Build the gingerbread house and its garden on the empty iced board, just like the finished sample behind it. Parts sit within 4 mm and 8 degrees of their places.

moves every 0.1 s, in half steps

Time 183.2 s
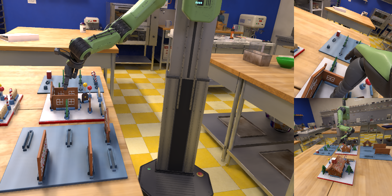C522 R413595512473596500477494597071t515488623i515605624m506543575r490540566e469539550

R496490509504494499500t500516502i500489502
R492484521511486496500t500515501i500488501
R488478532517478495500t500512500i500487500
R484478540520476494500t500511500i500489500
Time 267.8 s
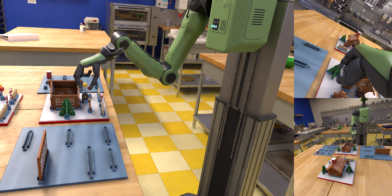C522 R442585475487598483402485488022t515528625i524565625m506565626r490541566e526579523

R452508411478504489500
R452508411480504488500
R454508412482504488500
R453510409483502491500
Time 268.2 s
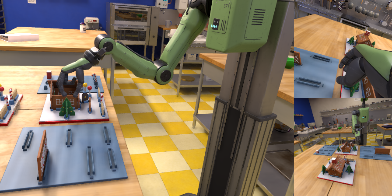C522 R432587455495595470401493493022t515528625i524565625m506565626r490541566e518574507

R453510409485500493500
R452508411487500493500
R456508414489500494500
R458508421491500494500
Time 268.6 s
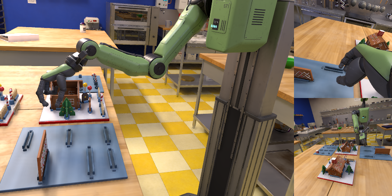C522 R422588435501592461400498493022t515528625i524565625m506565626r490541566e509565494

R462508432493500495500
R473504450494500497500
R481502470
R492502488
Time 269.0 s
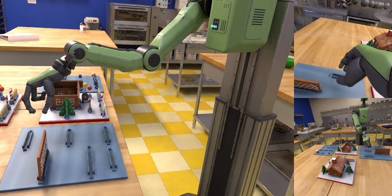C522 R417589425503591459400500492022t515528625i524565625m506565626r490541566e503555487

hold
hold
hold
R500500500500500500500 B500500501
B500500511
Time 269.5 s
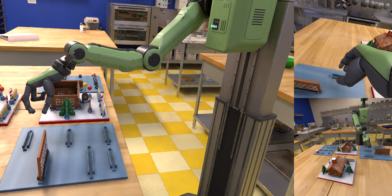C522 R417589425503591458400500492022t515528625i524565625m506565626r490541566e503555486

R500500500 B500500529
R501500496 B500500545
B500500550
R501500496 B500500545
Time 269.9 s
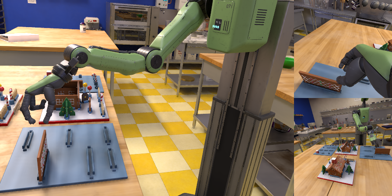C522 R426589405508591459402500481022t515528625i524565625m506565626r490541566e504555476

B500500530
R499500504
R497500506
R499500504
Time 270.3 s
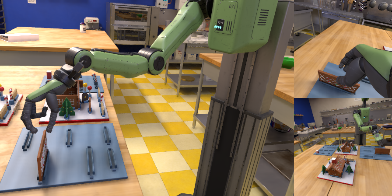C522 R430589397510591460403500476022t515528625i524565625m506565626r490541566e505555472

hold
hold
hold
hold
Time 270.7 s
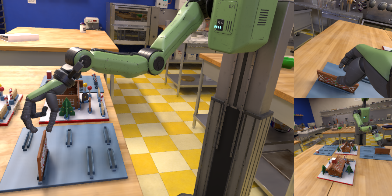C522 R430589397510591460403500476022t515528625i524565625m506565626r490541566e505555472

R500516500
R498534498502500498500
R500546492
R502544488500498500500
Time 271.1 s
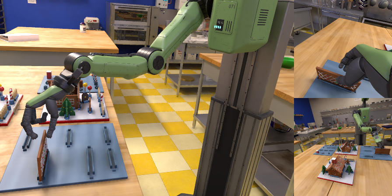C522 R430595397511591460403501476022t515528625i524565625m506565626r490541566e504554471

R504536489
R502524490498500500500
R501512494
hold
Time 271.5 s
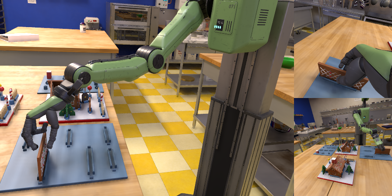C522 R431601394511591460403501475022t515528625i524565625m506565626r490541566e504553470

hold
Rt500506500i500495500m500495500
Rm500494500
Rt500506500i500494500m500494500
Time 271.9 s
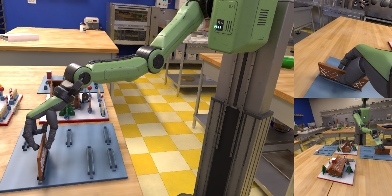C522 R431601394511591460403501475013t515532625i524561626m506560626r490541566e504553470

Rt500506500i500494500m500494500
Rt500506500i500494500m500494500
Rt500506500i500494500m500494500
Ri500494499m500499499
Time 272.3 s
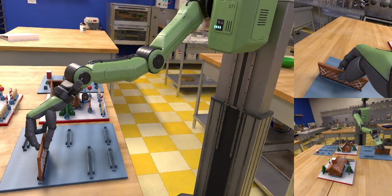C522 R431601395511591460403501475003t515537626i524555626m506555627r490541566e504553470

Rt500508497i499496498m500496497r500500499
R500500500t501516494i498494497m500493496r500500497
Rt502522490i497491496m499490495
R500496500r500500497
